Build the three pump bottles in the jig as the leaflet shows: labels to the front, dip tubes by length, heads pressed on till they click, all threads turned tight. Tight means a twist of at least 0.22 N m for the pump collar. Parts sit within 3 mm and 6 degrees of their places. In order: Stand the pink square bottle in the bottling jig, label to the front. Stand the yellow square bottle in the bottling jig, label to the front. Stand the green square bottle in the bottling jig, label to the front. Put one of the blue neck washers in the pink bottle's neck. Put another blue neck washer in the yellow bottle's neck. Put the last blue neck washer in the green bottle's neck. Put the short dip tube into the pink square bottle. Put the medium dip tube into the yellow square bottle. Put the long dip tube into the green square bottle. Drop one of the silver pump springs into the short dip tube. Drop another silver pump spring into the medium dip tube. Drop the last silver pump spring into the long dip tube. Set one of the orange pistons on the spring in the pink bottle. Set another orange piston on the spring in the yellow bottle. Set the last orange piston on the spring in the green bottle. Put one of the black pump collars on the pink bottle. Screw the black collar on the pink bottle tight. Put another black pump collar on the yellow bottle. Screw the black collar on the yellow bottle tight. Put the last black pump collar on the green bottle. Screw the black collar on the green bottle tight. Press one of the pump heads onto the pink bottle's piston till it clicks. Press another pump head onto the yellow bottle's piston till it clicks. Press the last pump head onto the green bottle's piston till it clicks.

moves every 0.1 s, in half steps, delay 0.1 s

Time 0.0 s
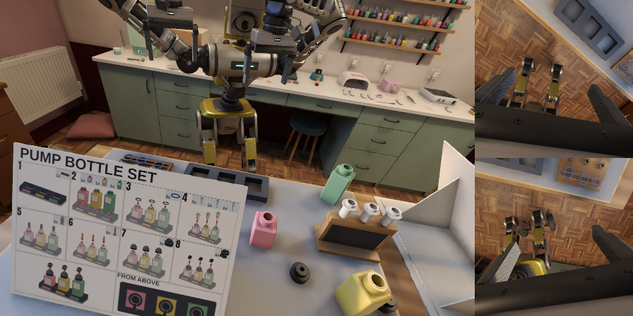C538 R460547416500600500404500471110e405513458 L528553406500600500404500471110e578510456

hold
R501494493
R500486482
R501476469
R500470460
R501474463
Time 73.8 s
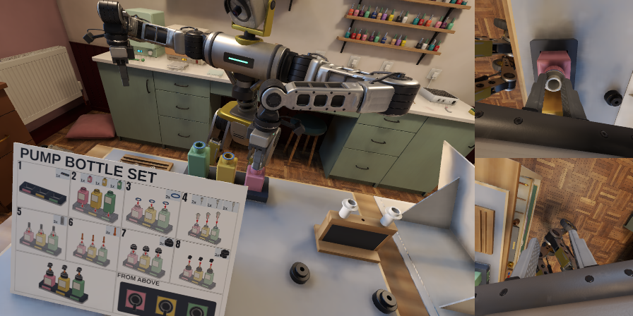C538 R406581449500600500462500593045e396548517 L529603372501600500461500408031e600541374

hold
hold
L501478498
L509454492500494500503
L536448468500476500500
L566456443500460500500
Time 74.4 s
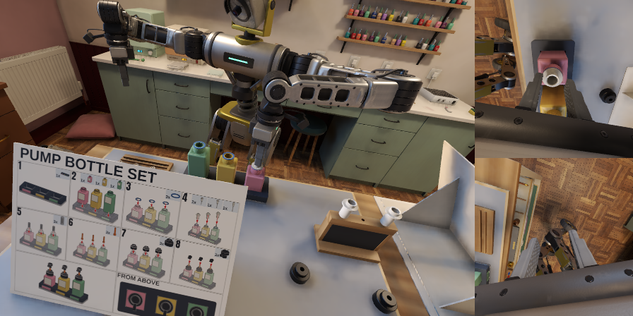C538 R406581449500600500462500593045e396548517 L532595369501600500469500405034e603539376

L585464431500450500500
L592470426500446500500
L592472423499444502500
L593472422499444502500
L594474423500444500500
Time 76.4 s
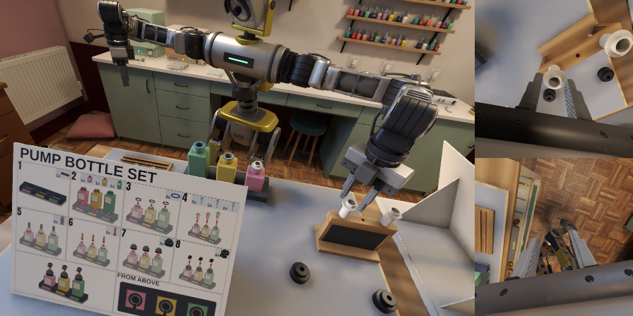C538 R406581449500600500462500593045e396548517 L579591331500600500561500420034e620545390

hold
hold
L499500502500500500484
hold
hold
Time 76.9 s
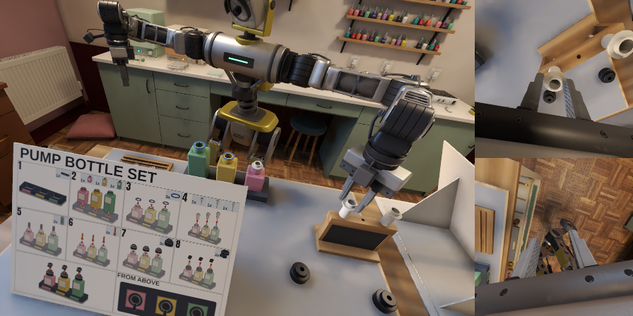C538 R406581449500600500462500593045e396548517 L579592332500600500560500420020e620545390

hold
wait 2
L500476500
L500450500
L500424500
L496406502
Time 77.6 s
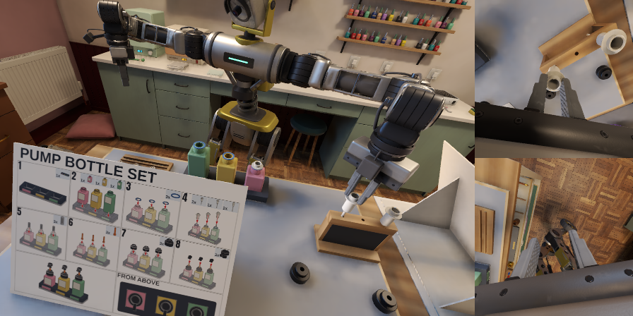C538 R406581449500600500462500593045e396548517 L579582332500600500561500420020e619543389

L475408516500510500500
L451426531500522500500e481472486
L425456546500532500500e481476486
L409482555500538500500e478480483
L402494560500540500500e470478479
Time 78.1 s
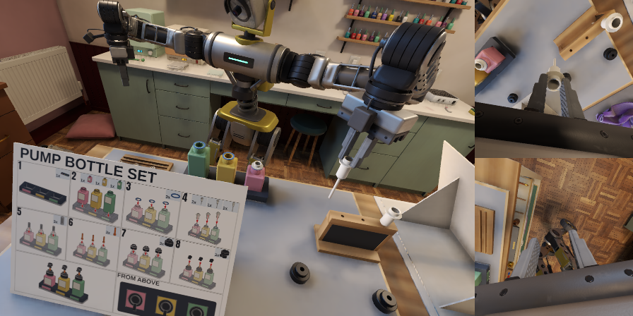C538 R406581449500600500462500593045e396548517 L563566341500600499541499409020e614536385

L399494563502542501500
L399494563502542501500
L400494562502542501500
L399494560502540501500
L399492560500540500500e432464472
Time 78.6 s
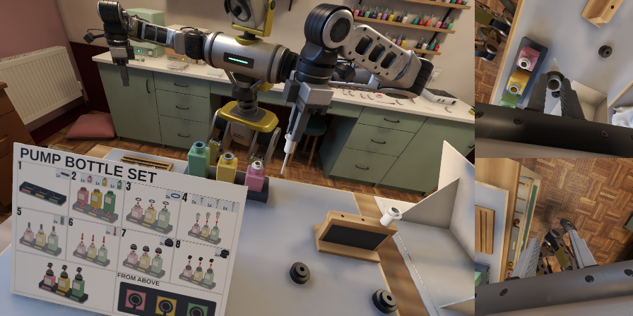C538 R406581449500600500462500593045e396548517 L536564358500600500503500400020e602530377

L400492562500542500500
L402492560502542501500
L406500558502540501500
L416510554500536500500
L444538533500522500500
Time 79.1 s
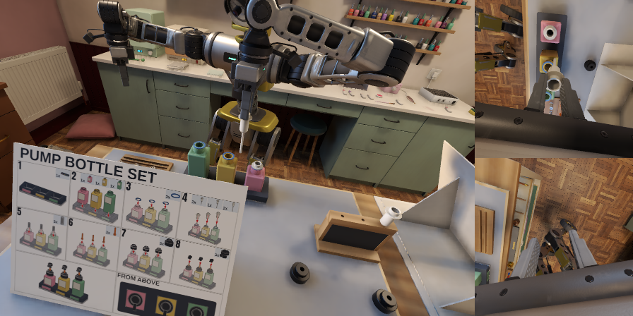C538 R406581449500600500462500593045e396548517 L510564374501600500465500406020e580523371

L475568513502510501500e485520490
L495582503
L500578500
L500562500
L501544498
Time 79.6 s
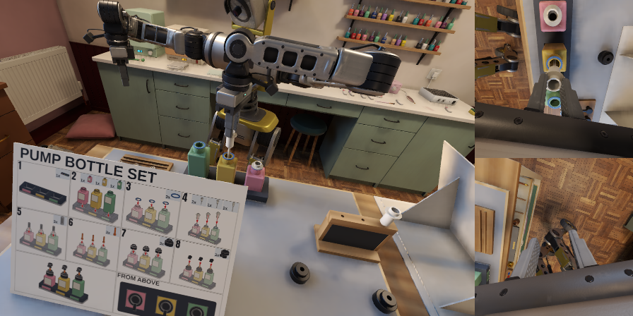C538 R406581449500600500462500593045e396548517 L506583376500600500461500408020e578530368

L501524498
hold
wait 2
L500502500
L500506500
L500510500
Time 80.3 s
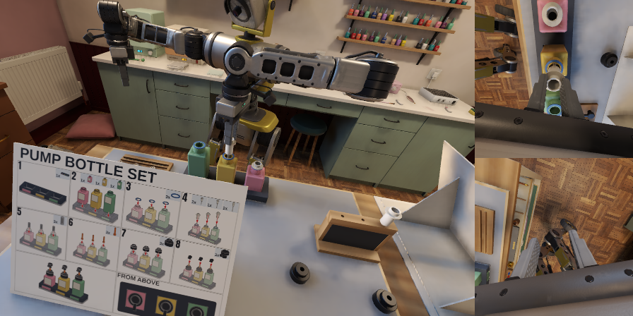C538 R406581449500600500462500593045e396548517 L506586375500600500461500408020e578532368

L498510499
L498510499
L500512500
L500512500
L500512500
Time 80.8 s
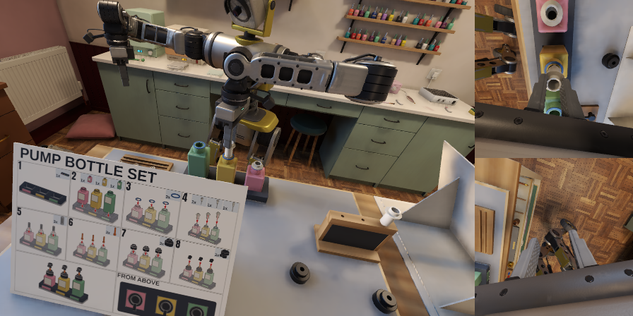C538 R406581449500600500462500593045e396548517 L506589375500600500461500408020e578533367

L500512500501500498500
L500510500
L500510500
L500512500
L500512500
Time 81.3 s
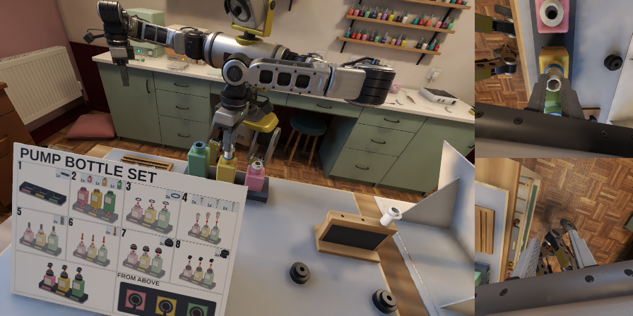C538 R406581449500600500462500593045e396548517 L506592375501600501461501408020e577535367

L500510500
L500510500
L500512500
L500512500
L500510500
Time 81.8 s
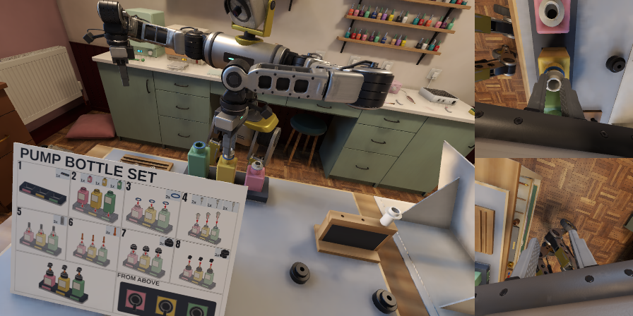C538 R406581449500600500462500593045e396548517 L506595375501600501461501408020e577536367

L500510500
L500512500
hold
L500502500500500500511
hold
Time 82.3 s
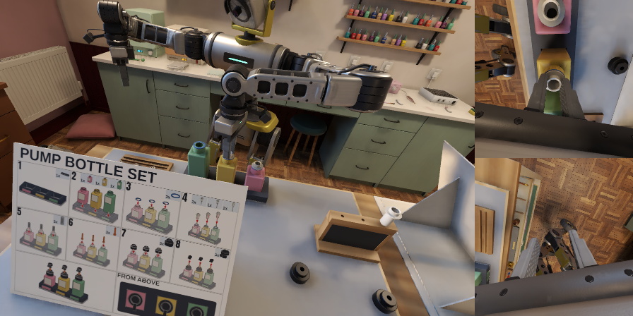C538 R406581449500600500462500593045e396548517 L506598375501600501461501408020e577537366

hold
hold
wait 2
L503476500500498500500
L512454495500494500503
R500500500 L547456477500478500500e551480515
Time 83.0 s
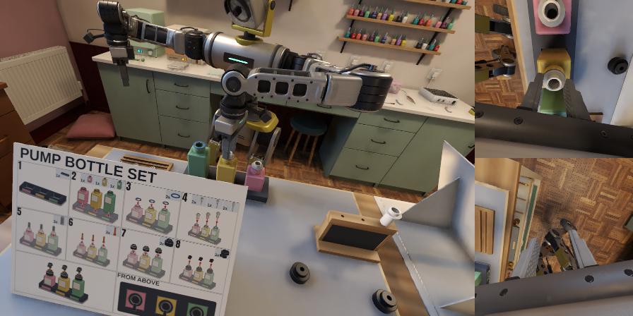C538 R406581449500600500462500593045e396548517 L507594375501600501462501407031e579535367

L582468458500462500500e587490526
L604480448500452500500e603506535
L611486446500448500500e603516543
L613488445498448499500e594518548
L613488445498448499500
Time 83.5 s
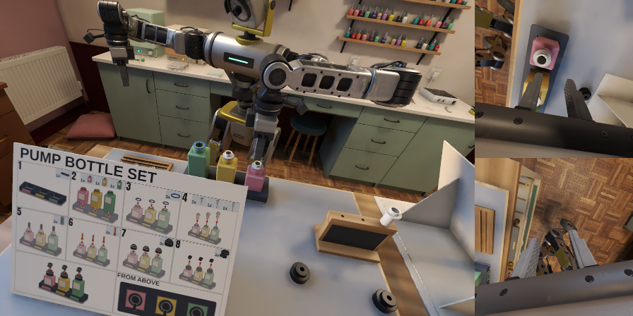C538 R406581449500600500462500593045e396548517 L528588365500600501496501400034e600536375

L610488445500448500500
L611488443500448500500
L611490443498448499500
L611490443500450497500
L611488443500450497500
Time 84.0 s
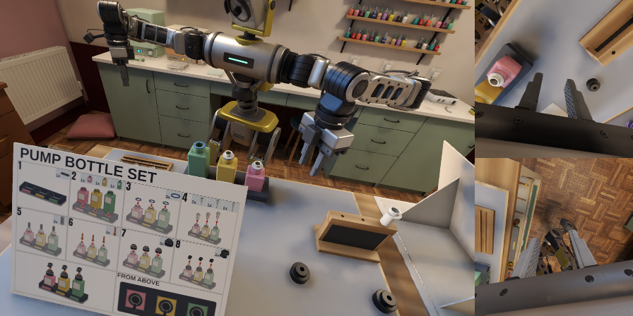C538 R406581449500600500462500593045e396548517 L562584348499600500549501413034e621544390

L613488445498448499500
L613488445498448499500
L610490445498448499500
L603498447498452499500
L590506452498458499500
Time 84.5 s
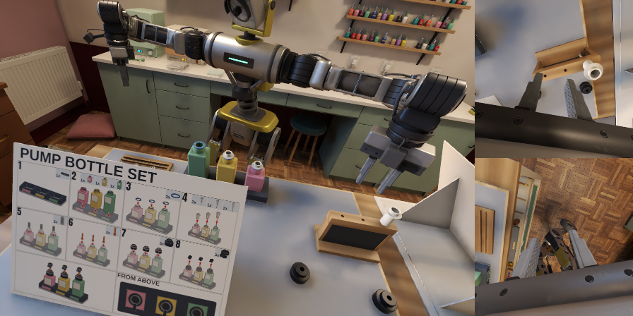C538 R406581449500600500462500593045e396548517 L593581334499600500584501446034e625546395

L557520468498472499500
L523532486
L504524495500498497500
hold
hold
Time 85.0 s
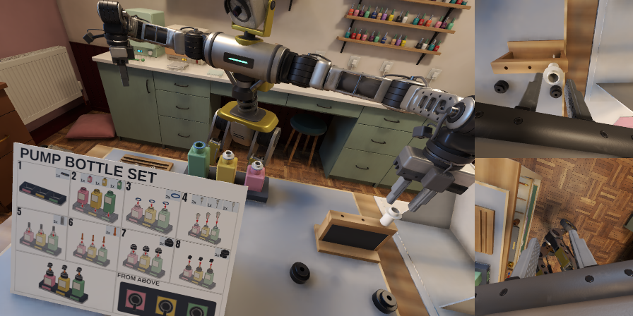C538 R406581449500600500462500593045e396548517 L604586328500600500592500462034e625547395

L498500499
L498502499
L498514499
L498524499
L500526500
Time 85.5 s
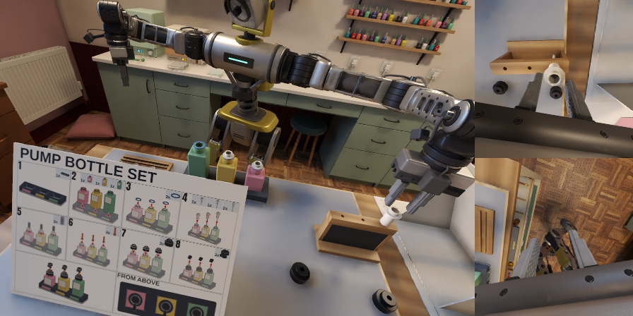C538 R406581449500600500462500593045e396548517 L603589328500600500592500462034e625547396

L500522500
L500512500
hold
hold
L500500500499500502484
hold
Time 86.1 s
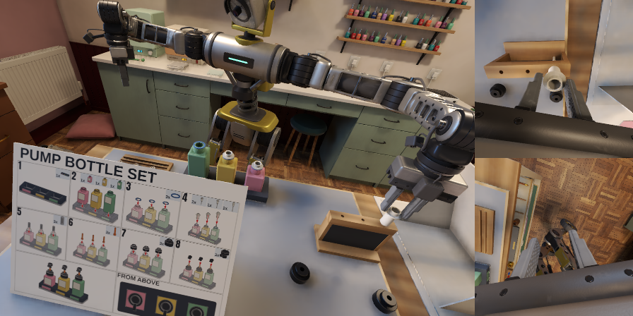C538 R406581449500600500462500593045e396548517 L603592328500600500592500462034e625548396

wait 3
L500500500500500500497
hold
hold
L500476500
L500446500
L500416500
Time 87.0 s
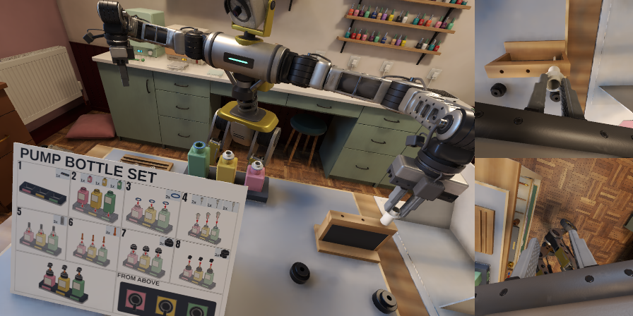C538 R406581449500600500462500593045e396548517 L603588328500600499592500462020e625547396

L500400500
L499412502
L496436502501502498500
L494448500e487470491
L494450500500502500500e490456496
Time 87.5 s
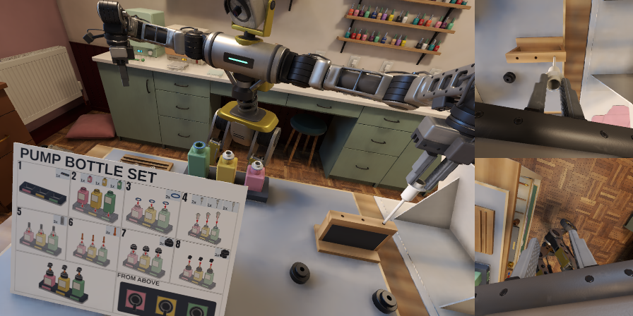C538 R406581449500600500462500593045e396548517 L603567328500600500592500461020e621541391

L482446508500506500500e492450503
L449440524500516500500e490444505
L417444536500526500500e489448506
L399468545500532500500e489468501
L391492548500534500500e488482495
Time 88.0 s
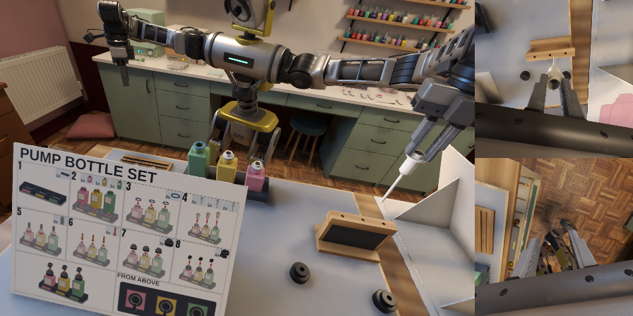C538 R406581449500600500462500593045e396548517 L589552334500600499585500448020e618528392

L385500548502536501500e482480490
L384500550502536501500e475474486
L384500550500536500500e468470482
L384502550502536501500e459466480
L383502549500536503500
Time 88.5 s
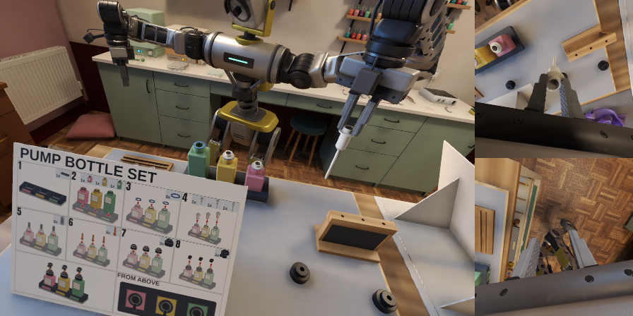C538 R406581449500600500462500593045e396548517 L559552347501600500563499422020e610520388

L383500549500536503500
L384500550502538501500
L384500550502538501500e426460478
L383500549500536503500e420460482
L383500549500536503500
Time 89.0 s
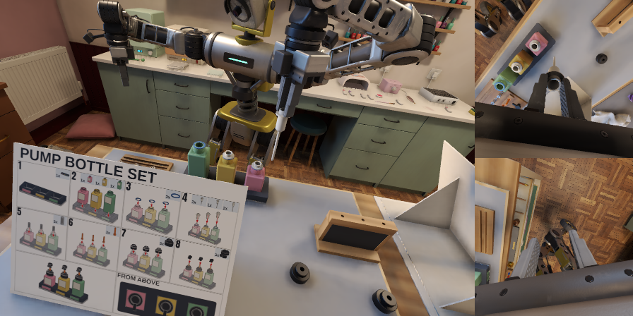C538 R406581449500600500462500593045e396548517 L527552361501600500533499406020e592510382

L383500549502536501500
L384500550502536501500
L384500550500536503500e398480498
L392508546500534503500
L409524540499530502500
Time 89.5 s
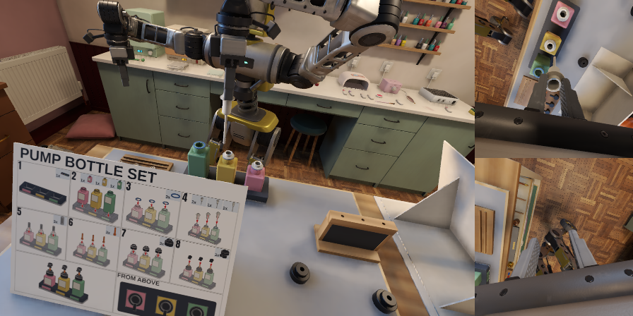C538 R406581449500600500462500593045e396548517 L496552374500600500499500400020e564504380

L434544527500522500500
L467568513
L492584503
L501588498500500503500e503526481
L501580498
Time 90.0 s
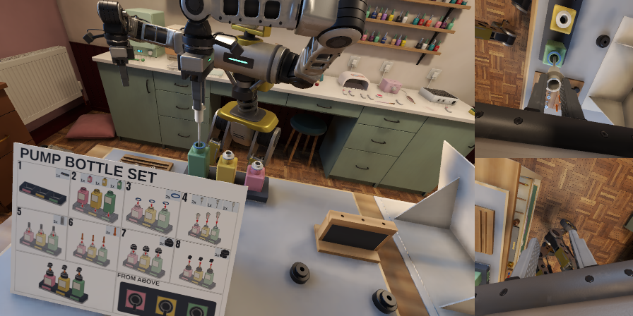C538 R406581449500600500462500592045e396548517 L484568379501600500487500401020e556510376

L500562500
L500540500
L500518500
hold
hold
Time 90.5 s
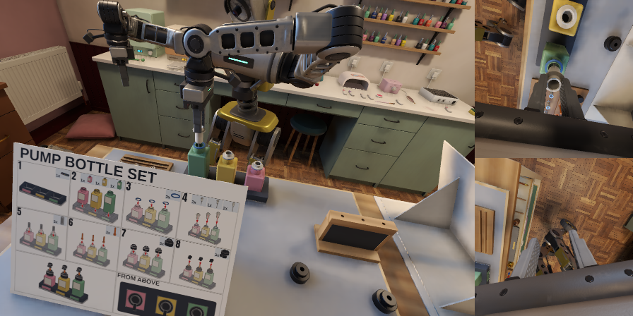C538 R406581449500600500462500593045e396548517 L484581379500600500486500401020e555514374

L500502500
L500506500
L502510501501500498500
L502510501
L500512500
L500512500
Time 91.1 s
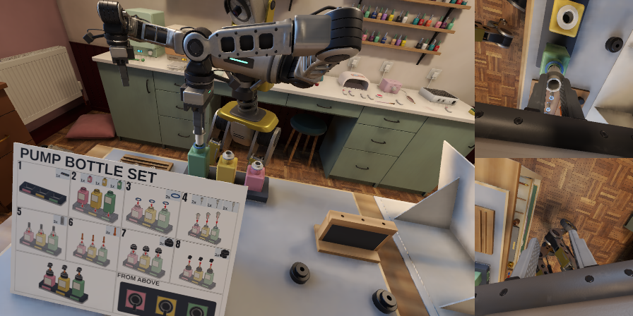C538 R406581449500600500462500593045e396548517 L484583379500600500487500401020e555515374

L500512500
L500510500
L500510500
L500512500
L500512500
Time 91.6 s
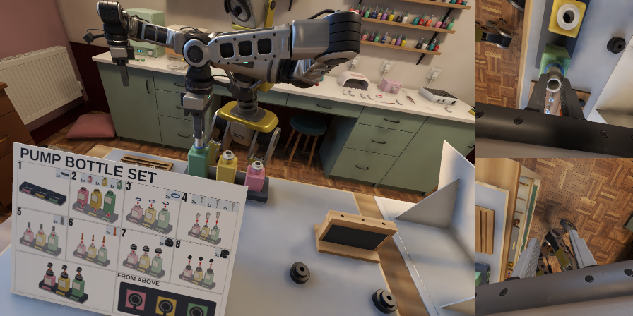C538 R406581449500600500462500593045e396548517 L484586379500600500487500401020e554516373

L500512500
L500512500
L500512500
L500510500
L500510500
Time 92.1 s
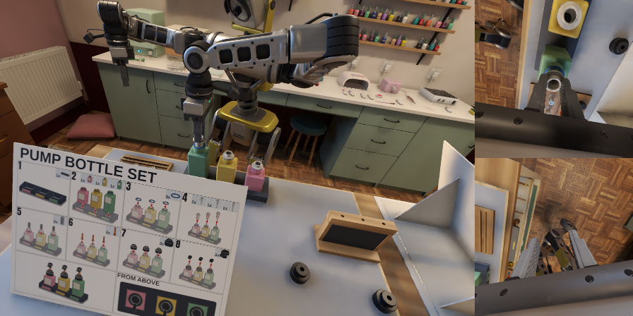C538 R406581449500600500462500593045e396548517 L484589379500600500486500401020e554518372

L500512500
L500512500
L500510500
L500510500
L500508500
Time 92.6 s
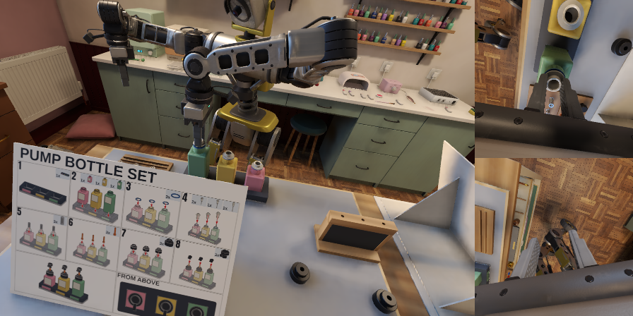C538 R406581449500600500462500593045e396548517 L484592379500600500486500401020e553519372

L500504500500500500511
hold
hold
hold
L497478500
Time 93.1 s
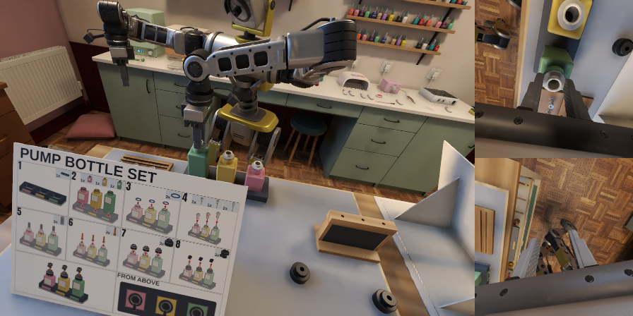C538 R406581449500600500462500593045e396548517 L484593379500600500486500401031e553519372

L489462501500500500497
L455482500
L422518498e421514513
L403542498
L398550498
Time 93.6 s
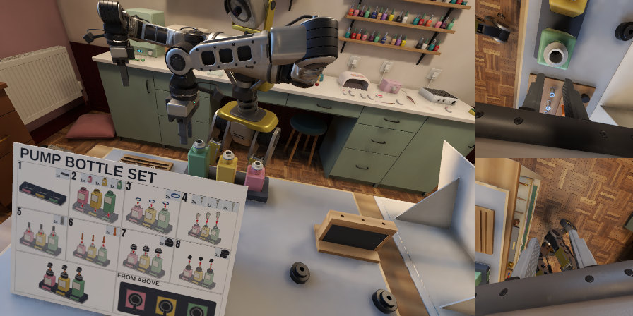C538 R406581449500600500462500593045e396548517 L469593378501600501486501401028e539521375

L401558498499500502500
L406562497
L429568499
L456570499
L479560497
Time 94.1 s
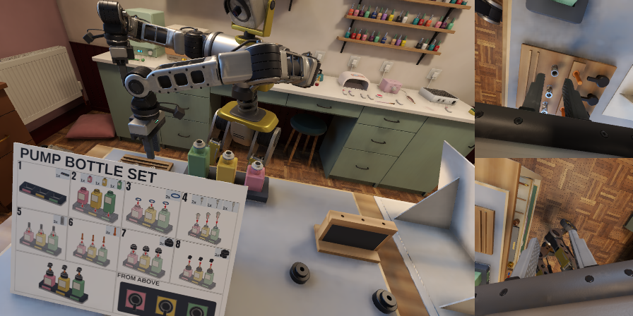C538 R406581449500600500462500593045e396548517 L448610378501600501486501401028e518537382

L491544498
L498522499
hold
L500500500
hold
L500502500
L501514498
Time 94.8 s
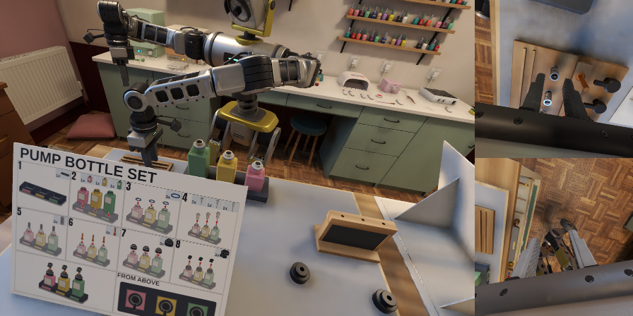C538 R406581449500600500462500593045e396548517 L447616378500600500486500401028e516541382

L501526498
L500528500
L502522501
L502512501
L500504500
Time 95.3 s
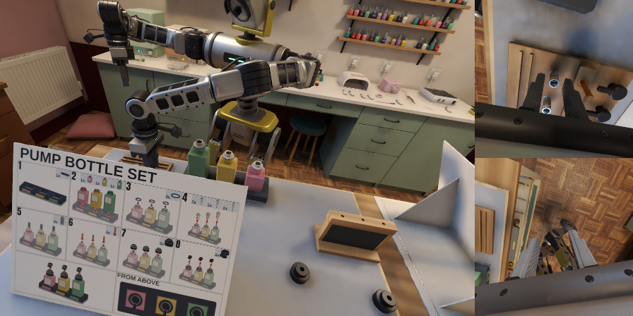C538 R406581449500600500462500593045e396548517 L447622378500600500486500401028e516544382

hold
hold
L500500500499500502484
hold
hold
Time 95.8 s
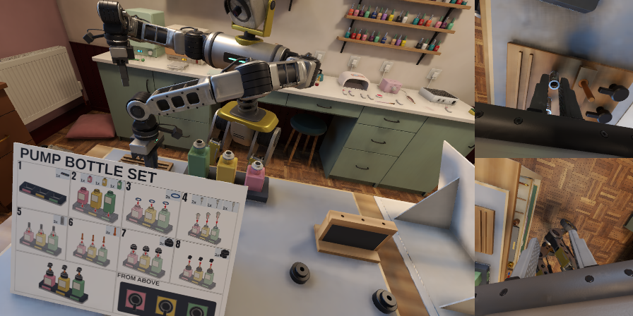C538 R406581449500600500462500593045e396548517 L447622378499600500486499401014e516544382

hold
hold
L500500500500500500497
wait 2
L500478500
L500450500
L504420498
L511404496
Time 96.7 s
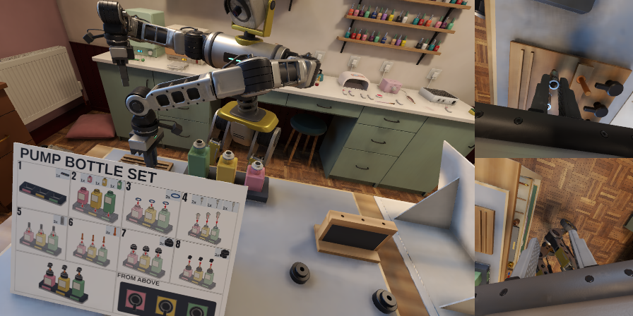C538 R406581449500600500462500593045e396548517 L447614378499600499486499401014e518538382

L533404484e537436488
L560418468501500498500
L585444455
L599470451
L607484451
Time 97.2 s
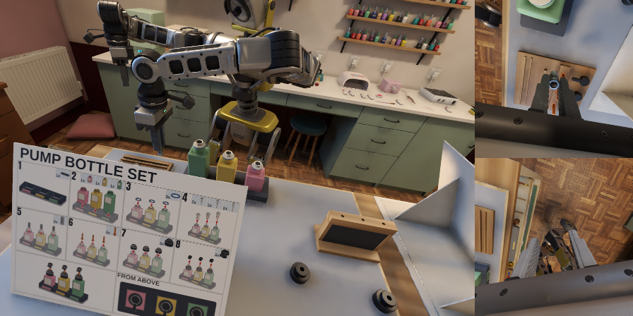C538 R406581449500600500462500593045e396548517 L463593370499600500487500401014e537525374

L609488458
L613488472e608480483
L617486486e613478493
L616486504
L616488517
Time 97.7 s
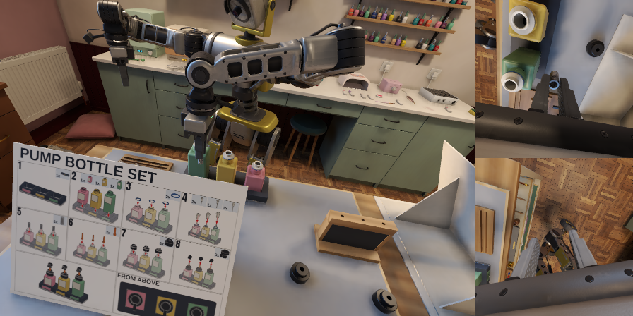C538 R406581449500600500462500593045e396548517 L494590362499600500486500401014e568520371

L615488527
L611488534
L603496537
L589508533e587518531
L555522519e552516519
